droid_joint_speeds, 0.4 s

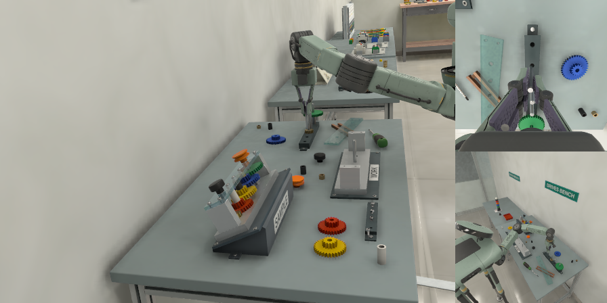R joints -15 112 81 90 68 99 28, 665 -283 131, 0 0 -100, 96 -27 0, 8. Torso joints 602. Base. Camera 855 1407 568, 6 -95 -32, -99 -3 -11

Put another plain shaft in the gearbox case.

[-0.29, 0.15, -0.27, 0.06, -0.19, 0.21, 0.08, 1.00, 0.000, 0.000, 0.000, 0.000]
